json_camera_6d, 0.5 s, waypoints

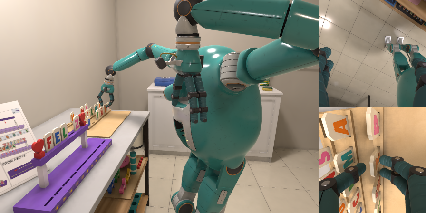R -373 -14 1531, -24 92 29, 96 27 -6, 21, tips 0 -20 146, 12 19 147, -12 19 147. L 67 3 585, 0 96 27, -32 -26 91, 126, tips 0 75 145, 12 -74 147, -12 -74 147. Base. Camera 488, 0 -96 -27
{"right": {"position": [-0.373, -0.014, 1.531], "rotation": [0.132, -0.267, 0.955, 0.961, 0.270, -0.057], "gripper": 0.021, "thumb": [0.000, -0.020, 0.146], "index": [0.012, 0.019, 0.147], "middle": [-0.012, 0.019, 0.147]}, "left": {"position": [0.067, 0.003, 0.585], "rotation": [-0.948, 0.084, -0.308, -0.319, -0.261, 0.911], "gripper": 0.126, "thumb": [0.000, 0.075, 0.145], "index": [0.012, -0.074, 0.147], "middle": [-0.012, -0.074, 0.147]}, "base": [0.000, 0.000, 0.000]}

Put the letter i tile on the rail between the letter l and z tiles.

{"right": {"position": [-0.373, -0.010, 1.532], "rotation": [0.132, -0.268, 0.954, 0.961, 0.271, -0.057], "gripper": 0.010, "thumb": [0.000, -0.014, 0.146], "index": [0.012, 0.014, 0.147], "middle": [-0.012, 0.014, 0.147]}, "left": {"position": [0.067, 0.003, 0.585], "rotation": [-0.948, 0.084, -0.308, -0.319, -0.261, 0.911], "gripper": 0.126, "thumb": [0.000, 0.075, 0.145], "index": [0.012, -0.074, 0.147], "middle": [-0.012, -0.074, 0.147]}, "base": [0.000, 0.000, 0.000]}
